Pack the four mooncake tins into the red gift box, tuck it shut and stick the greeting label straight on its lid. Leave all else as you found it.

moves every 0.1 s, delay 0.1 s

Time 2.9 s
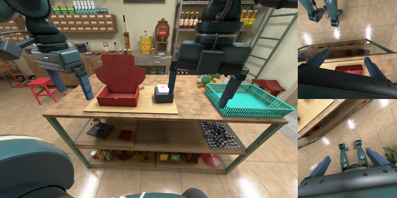C535 R531541300500600501593500463110e593500259 L444548314501600499407501537110e386507269 E522535

hold
R500498500 L500498500
R500491500e500491500 L500491500e500491500
R500483500e500482500 L500483500e500483500
R500477500e500478500 L500477500e500478500
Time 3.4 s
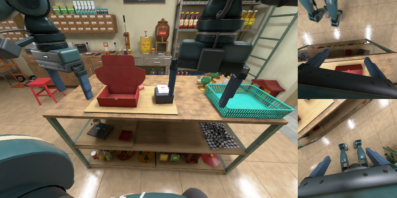C535 R531541299500600501593500463110e593501259 L444548314501600499407501537110e386508269 E522535

R500474500e499478500 L500474500e501476499
R500476500e499478500 L500475500e501477499
R500480500e500479500 L500480500e500480500
R500480500e500480500 L500481500e500480500
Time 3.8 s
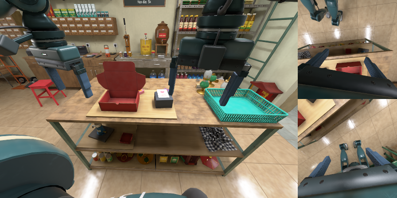C535 R531540299500600501593500463110e593500259 L444546314501600499407501537110e386507269 E522535

R500480500e500480500 L500481500e500480500
R500485500e501482501 L500485500e499483501
Re501489501 L500493500e498490501
hold
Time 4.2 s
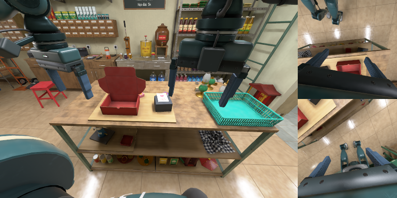C535 R531541300501600501593500463110e593500259 L444548314500600499407501537110e386507269 E522535

hold
hold
hold
E499501
E484508
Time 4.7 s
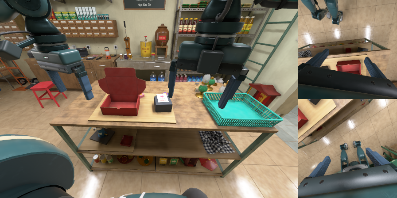C535 R531541300500600501593500463110e593500259 L444548314501600499407501537110e386507269 E522535

E457521
E431534
E421539
E434533
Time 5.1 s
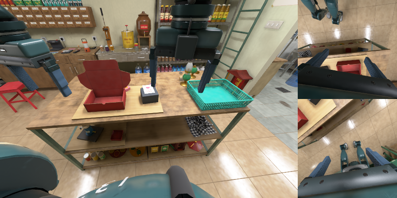C541 R516539304500600501598500481110e585497277 L428546302501600499402501518110e379504247 E511541

hold
hold
hold
hold
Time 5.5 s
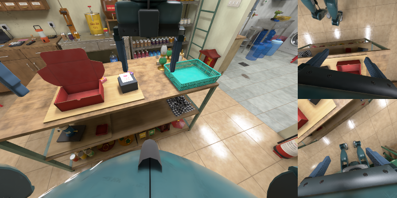C546 R502537306500600501600500499110e574495292 L415544288501600500400501500110e377502225 E500546

hold
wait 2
B501501501
B503504503
B506508505
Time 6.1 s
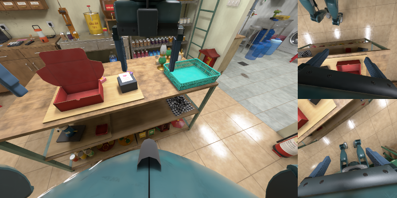C546 R502537306500600501600500500110e574495292 L415543288501600500400501500110e377502225 E500546

B509513508
B513517512
B516521515
B518525517
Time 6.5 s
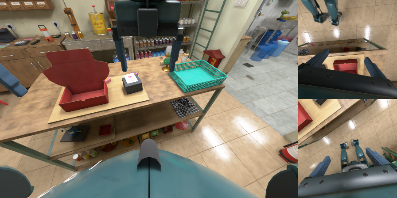C546 R502537306500600501600500500110e576495291 L415543288501600500400501500110e378502225 E500546

B521528519
B523531522
B524533524
B525535524
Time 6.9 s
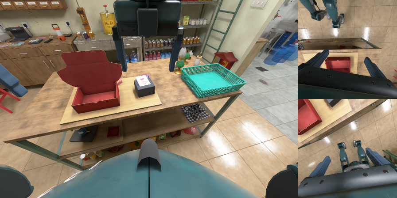C546 R502537306500600501600500500110e577495290 L415543288501600500400501500110e379502225 E500546

B527537525
B527538526
B527538526
B527537526
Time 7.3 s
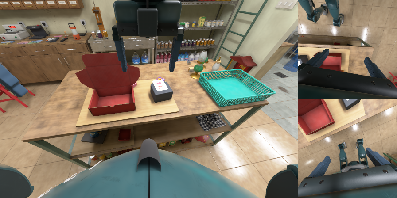C546 R502537306500600501600500500110e577495289 L415544288501600500400501500110e380502224 E500546

B527536525
B526535524
B524533523
B522531522
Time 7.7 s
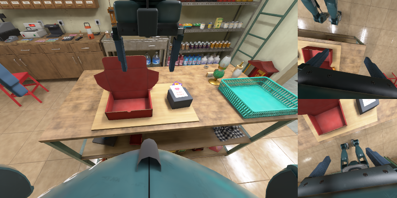C546 R502537306500600501600500500110e577495290 L415544288501600500400501500110e379502224 E500546

B520528519
B518524516
B515520514
B512516512
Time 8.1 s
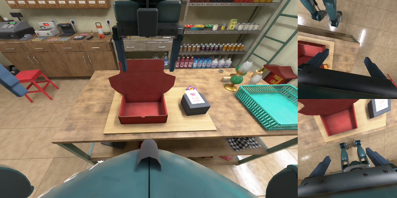C546 R502537306500600501600500500110e576495290 L415544288501600500400501500110e379502225 E500546

B509512509
B506508505
hold
hold
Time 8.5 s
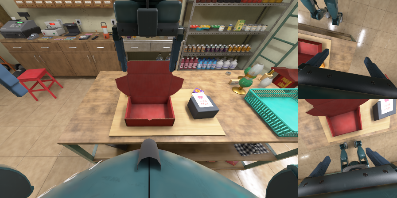C546 R502537306500600501600500500110e575495291 L415544288501600500400501500110e378502225 E500546

hold
hold
hold
hold
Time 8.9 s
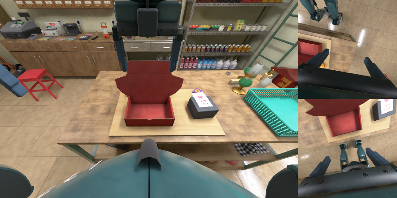C546 R502537306500600501600500500110e574495292 L415544288501600500400501500110e377502225 E500546

L500500501
L498500504502500499500
L496501509505500498500e498505498
L494501513507501497500e497506496
L492501518509501497500e496507496
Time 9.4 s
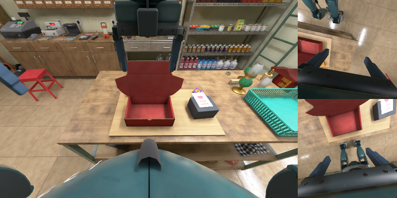C546 R502537306500600501600500500110e574495292 L414544290502600503400502500110e377503225 E500546

L489502523511501497500e495510496
L485502527514502497500e494514496
L482501531516503497500e493516495
L480500535518503497500e493517496
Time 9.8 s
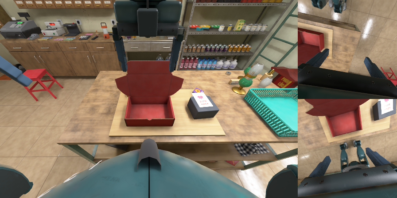C546 R502537306500600501600500500110e574495292 L410544300508598520400507503110e375508223 E500546

L477499538520503498500e493519497
L473498540521504500500e492522498
L470498542523504503500e493522500
L469498544524505506500e493524502
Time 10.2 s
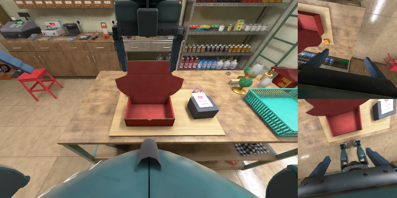C546 R502537306500600501600500500110e574495292 L400544317513588546401508511110e371516222 E500546

L469497545524505508500e493525505
L469496546525506511500e494525508
L471496545525507514500e495524510
L475495545525507517500e496523514
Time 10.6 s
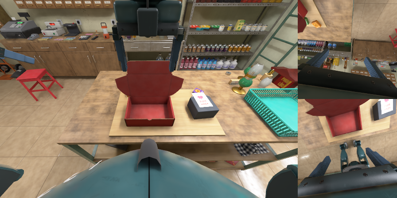C546 R502537306500600501600500500110e574495292 L387543336509567574402491520110e369527225 E500546

L480492546526508521500e496522517
L485490546526508525500e497520521
L492487545526508528500
L499485544526509532500e502516528
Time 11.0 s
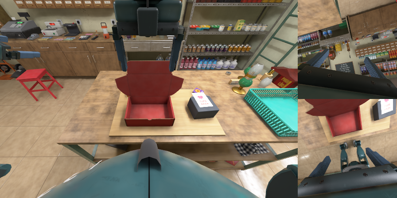C546 R502536306500600501600500500110e574495292 L378539357504535593414455521110e367537232 E500546

Re501497500 L507482542527509534500e503512530
L517479538527510536500e504508532
L526477532527510538500e506505532
Re499503500 L533480526526510539500e508501532
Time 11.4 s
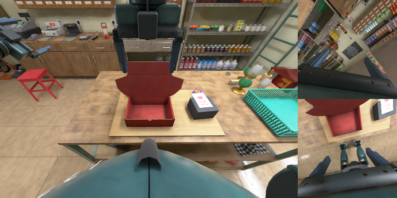C546 R502537306500600501600500500110e574495292 L381532375511499599450414504110e369543246 E500546

L540483520525512539500e509498532
L547486514525513539500e510496531
L552493508524514538500e511492530
Re500499500 L553498502523515537500e512489527
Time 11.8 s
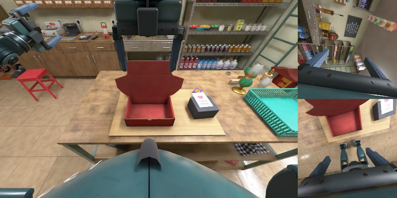C546 R502536306500600501600500500110e574495292 L399524384537474589504405470110e373542259 E500546

L552503497522516537500e513488525
L549508492521517536500e513487522
L543513488519517534500e513484521
L537516486517517531500e513483518
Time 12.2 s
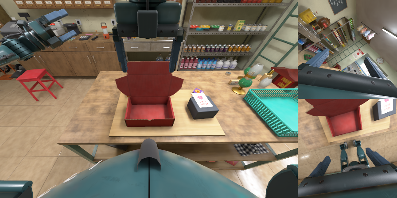C546 R502537306500600501600500500110e574495292 L421526382571477566539435435110e378538271 E500546

L530517485515517529500e513483516
L522517484513517527500e513483515
L515517484511516525500e512484512
L510516485509515522500e511487510
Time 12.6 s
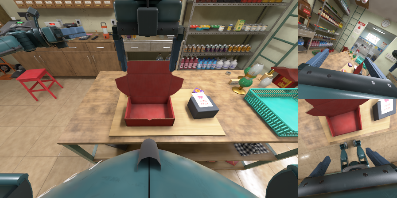C546 R502536306500600501600500500110e574495292 L434533375591500541540472413110e384529277 E500546

L506514486507513519500e509489509
L502512488506511516500e508489506
L500509490505509513500e507490506
L499506492503507510500
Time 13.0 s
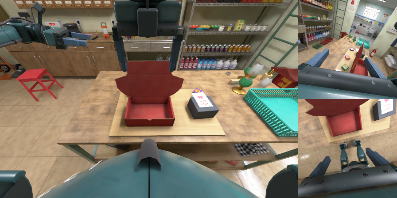C546 R502537306500600501600500500110e574495292 L437539369594524524526494404110e388524281 E500546

L498504494502505508500
L498503497501503505500
hold
hold
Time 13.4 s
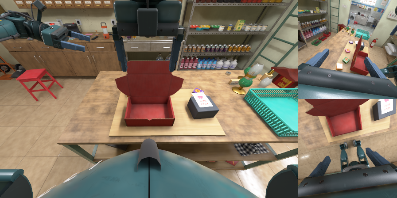C546 R502537306500600501600500500110e574495292 L436541367592534517518500402110e389522282 E500546

hold
hold
B500500495
B500500485
B500500473
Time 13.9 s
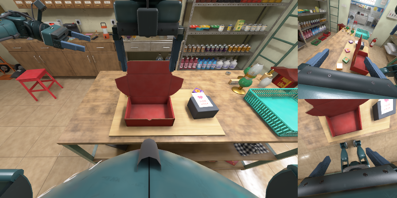C546 R502537306500600501600500500110e574495292 L436542367592534517518500402110e390522282 E500546

B500500461
B500500450
B500500441
B500500434
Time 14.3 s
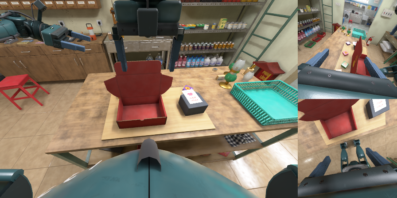C546 R502537306500600501600500500110e574495292 L436542367592534517518500402110e390522282 E500546

B500500430
B500500426
B500500424
B500500426
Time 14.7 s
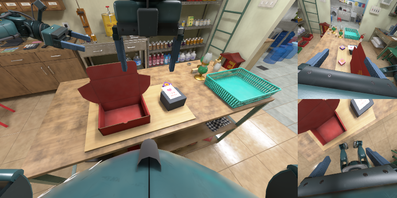C546 R502537306500600501600500500110e574495292 L436542367592534517518500402110e390522282 E500546

B500500429
B500500434
B500500440
B500500449
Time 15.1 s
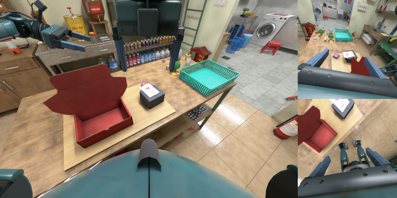C546 R502537306500600501600500500110e574495292 L436542367592534517518500402110e390522282 E500546

B500500459
B500500470
B500500482
hold
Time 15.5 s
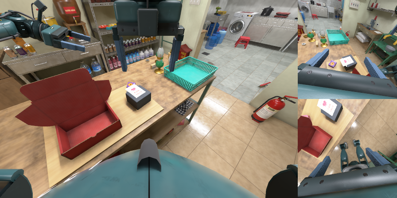C546 R502537306500600501600500500110e574495292 L436541367592534517518500402110e389522282 E500546

hold
B500500500
hold
L501500500e503493501
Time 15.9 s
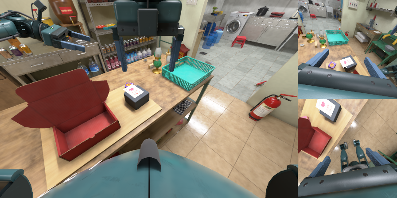C546 R502537306500600501600500500110e574495292 L436542367592534517518500402110e390522282 E500546

Le505489501
Le505489501
hold
hold
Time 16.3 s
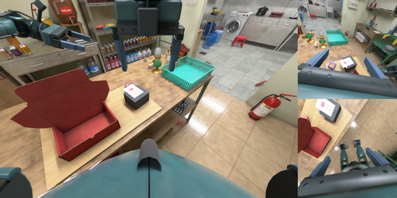C546 R502536306500600501600500500110e574495292 L436541367592534517518500402110e391518282 E500546

hold
L493512494499500505472e493503494
L486525486497500510500e486506487
L478538479496499515500e480510481
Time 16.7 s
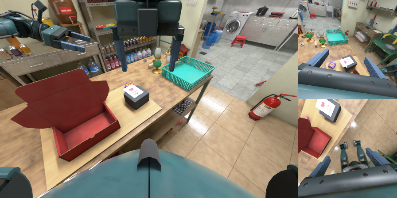C546 R502537306500600501600500500110e574495292 L435544365591537517518500402105e390518281 E500546

L472547474495499519500e477515477
L469551472494499520500e479515476
L469552471493499521500e482514476
L469552471493499521500e485512479
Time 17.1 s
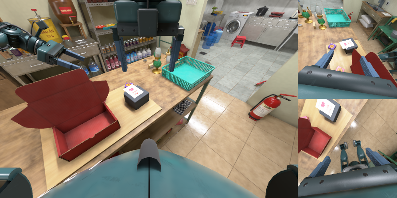C546 R502537306500600501600500500110e574495292 L424563355578560514520498402082e381524272 E500546

L468551471493498521500e487511480
L467551470492498521500e489511482
L467550470492499521500e491512485
L468548471492499520500e493512488
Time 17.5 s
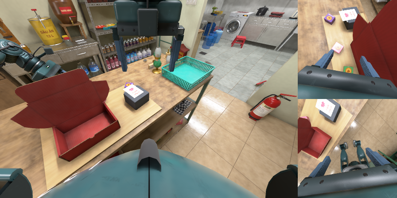C546 R502537306500600501600500500110e574495292 L410586342555583508523494403082e375529263 E500546

L471545473492498518500e494513488
L478534479494498514500
L485521487496499509500
L493510494498500505500
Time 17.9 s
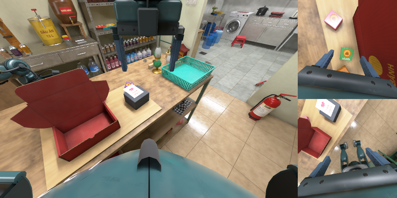C546 R502536306500600501600500500110e574495292 L397604330532595500527491404082e372534258 E500546

L498504498499500502500
hold
hold
hold
Le501494501
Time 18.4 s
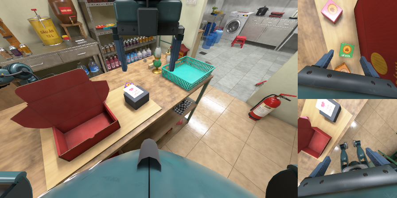C546 R502536306500600501600500500110e574495292 L396607329527596498528490405082e372535257 E500546

Le502490503
Le503488505
Le503488504
Le503489504
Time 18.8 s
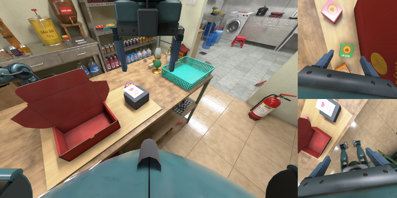C546 R502537306500600501600500500110e574495292 L396607329527596498528490405082e373531259 E500546

hold
hold
L501513499
L502526498500499500500e499513502
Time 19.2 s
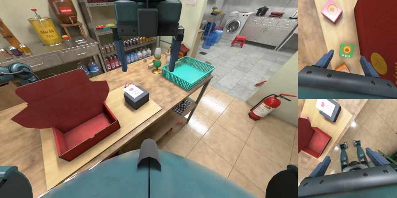C546 R502537306500600501600500500110e574495292 L395607329528596498528490405082e374528259 E500546

L503533498e499520504
L503533499e500519505
L503528500e501515505
L503520500e501511504
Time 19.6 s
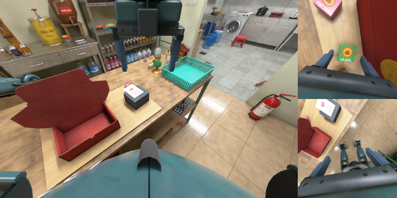C546 R502537306500600501600500500110e574495292 L397620328528596498529490405082e374535261 E500546

L501510500e500507501
hold
L500500500
hold
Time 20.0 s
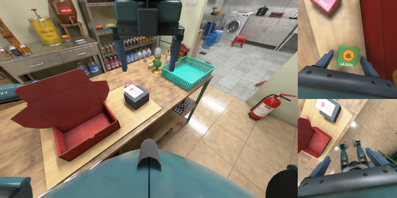C546 R502537306500600501600500500110e574495292 L398625328528596498529490405082e374538262 E500546

L500500500500500500460
L500500500500500500460
L500500500500500500460
L500500500500500500460
L500500500500500500460
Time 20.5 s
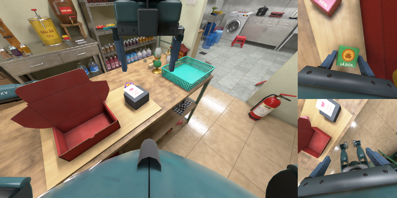C546 R502537306500600501600500500110e574495292 L398625328528596498529490405061e374538262 E500546

L500500500500500500490
L500500500500500500490
L500500500500500500490
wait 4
L499489500
L497476500e495500489
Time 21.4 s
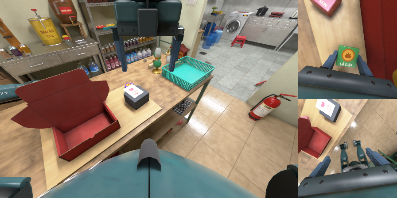C546 R502537306500600501600500500110e574495292 L398625328528596498529490405058e374538262 E500546

L494463503502499500500e495496487
L492456507503499501500e496492489
L492453511504499502500
L493458513505498502500
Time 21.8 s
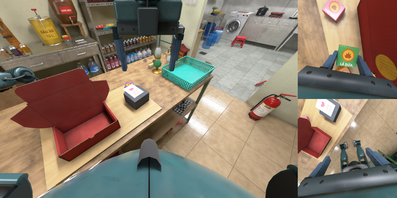C546 R502536306500600501600500500110e574495292 L395608330526596502530494405058e372536257 E500546

L494469511505499501500
L496479507503499501500
L498489504
hold
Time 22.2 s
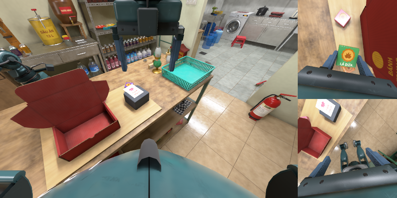C546 R502536306500600501600500500110e574495292 L392596334524597508532500405058e371534255 E500546

hold
hold
B500500503
B500500511
B500500523
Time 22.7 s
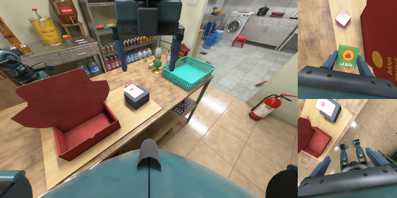C546 R502536306500600501600500500110e574495291 L392595335524597508532500405058e372534256 E500546

B500500536
B500500547
B500500556
B500500563
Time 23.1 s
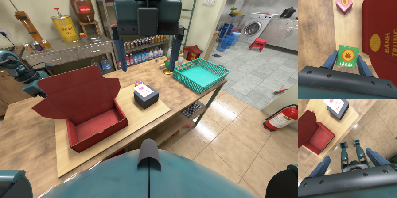C546 R502536306500600501600500500110e576495290 L392596334524597508532500405058e372534258 E500546

B500500570
B500500574
B500500576
B500500575
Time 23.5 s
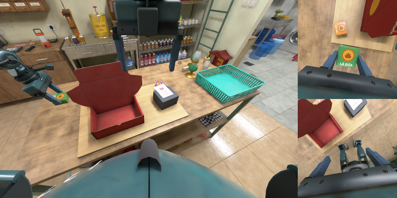C546 R502536306500600501600500500110e576495289 L392596334524597508532500405058e373534259 E500546

B500500573
B500500568
B500500563
B500500555
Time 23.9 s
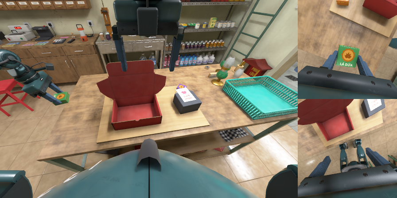C546 R502536306500600501600500500110e576495290 L392596335524597508532500405058e373534259 E500546

B500500545
B500500534
B500500522
B500500510
